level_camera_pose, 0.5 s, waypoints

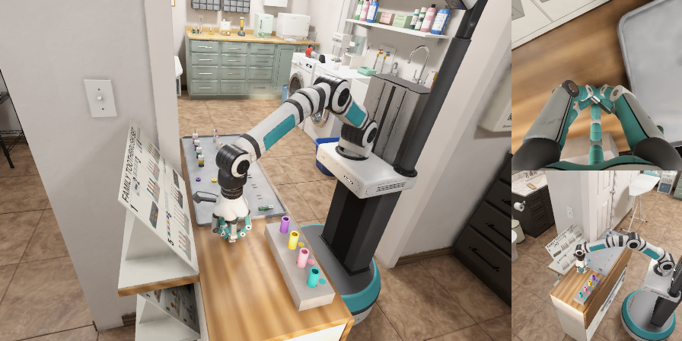R -24 618 627, 0 100 0, 85 0 53, 19, tips 0 -14 145, 8 -2 146, 10 11 145, -15 17 145, -17 -4 146. Base. Camera 632, 5 53 85, 100 -9 0
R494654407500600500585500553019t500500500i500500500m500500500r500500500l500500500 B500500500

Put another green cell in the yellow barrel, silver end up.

R494651407500600500585500553004t500504498i493502495m494497497r507498498l509500496
